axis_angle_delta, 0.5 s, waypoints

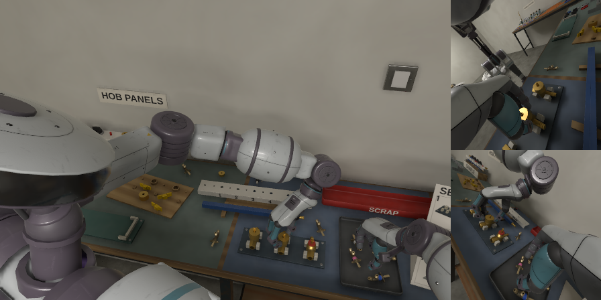R 689 -322 98, 3 12 -99, 70 70 11, 28, tips 21 24 153, 22 91 155, 9 54 93. L 653 -83 61, 1 1 -100, 94 -35 0, 26, tips 20 -36 153, 33 -79 154, 8 -85 154. Base. Camera -62 -386 954, 66 47 -59, 56 -83 -3

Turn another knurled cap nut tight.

right position: 0.0 -0.1 0.0; gripper: 2.7; thumb: 0.0 0.1 0.0; index: 0.0 -0.1 0.0; middle: 0.0 0.0 0.0
left position: -0.1 0.0 -0.1; rotation: -0.02 -0.01 1.00 31.1; gripper: 2.9; thumb: 0.0 0.2 0.0; index: 0.0 -0.2 0.0; middle: 0.0 -0.2 0.0
base: 0.0 0.0 0.0
